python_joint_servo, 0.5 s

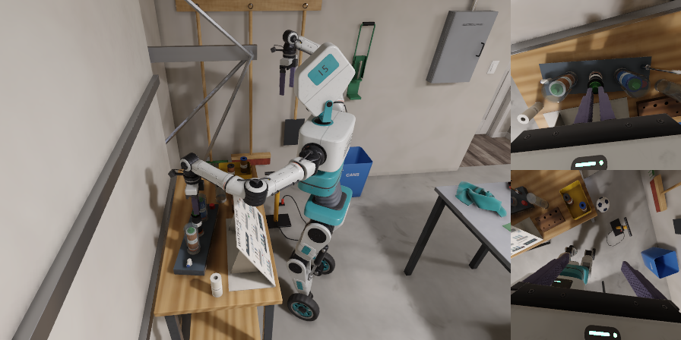R joints 162 30 -117 81 -33 114 -131, 329 -189 541, 0 0 -100, 0 -100 0, 128. L joints 95 73 -89 80 -90 97 35, 457 516 185, 0 0 -100, 48 -88 0, 13. Torso joints 395. Base. Camera -220 1298 1105, 36 -74 -57, -89 -45 1
right.servo_j([2.828, 0.525, -2.040, 1.411, -0.569, 1.996, -2.293])
right.gripper.move(0.128)
left.servo_j([1.660, 1.274, -1.546, 1.393, -1.564, 1.686, 0.615])
left.gripper.move(0.013)
torso.move(0.395)
base.move(0.000, 0.000, 0.000)

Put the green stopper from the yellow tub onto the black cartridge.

right.servo_j([2.827, 0.525, -2.040, 1.410, -0.569, 1.996, -2.294])
left.servo_j([1.656, 1.264, -1.546, 1.389, -1.566, 1.684, 0.621])
left.gripper.move(0.000)
